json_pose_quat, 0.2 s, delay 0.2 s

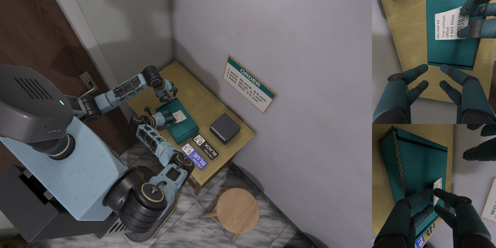R 440 24 104, 74 -24 -63, 61 -19 77, 0, tips 18 -8 130, 19 6 131, -19 7 130, -19 -7 131. L 518 103 155, 28 -9 -96, -91 29 -29, 22, tips 19 19 131, 19 -19 131, -19 -19 131, -19 19 131. Base. Camera 116 -340 1161, 30 25 -92, 63 -78 0
{"right": {"position": [0.440, 0.024, 0.104], "rotation": [0.346, 0.728, 0.536, 0.251], "gripper": 0.000, "thumb": [0.018, -0.008, 0.130], "index": [0.019, 0.006, 0.131], "middle": [-0.019, 0.007, 0.130], "ring": [-0.019, -0.007, 0.131]}, "left": {"position": [0.518, 0.103, 0.155], "rotation": [0.085, -0.583, 0.799, -0.121], "gripper": 0.022, "thumb": [0.019, 0.019, 0.131], "index": [0.019, -0.019, 0.131], "middle": [-0.019, -0.019, 0.131], "ring": [-0.019, 0.019, 0.131]}, "base": [0.000, 0.000, 0.000]}

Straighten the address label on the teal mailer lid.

{"right": {"position": [0.440, 0.023, 0.101], "rotation": [0.345, 0.728, 0.536, 0.251], "thumb": [0.018, -0.007, 0.130], "index": [0.019, 0.005, 0.130], "middle": [-0.019, 0.005, 0.129], "ring": [-0.019, -0.005, 0.130]}, "left": {"position": [0.523, 0.007, 0.116], "rotation": [0.027, -0.589, 0.807, -0.039], "thumb": [0.019, 0.020, 0.131]}}
